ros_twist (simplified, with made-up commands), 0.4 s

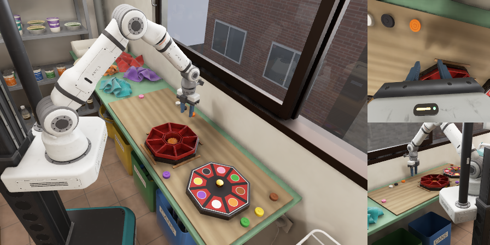R 555 284 916, 0 -1 -100, 69 -73 0, 45. Base. Camera 397 -691 1601, 12 79 -61, 99 -10 6

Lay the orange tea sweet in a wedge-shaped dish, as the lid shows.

twist: {linear: {x: 0.092, y: 0.169, z: -0.054}, angular: {x: 0.02, y: 0.01, z: -0.55}}
gripper: {position: 0.045}
cmd_vel: {linear: {x: 0.000, y: 0.000}, angular: {z: 0.000}}
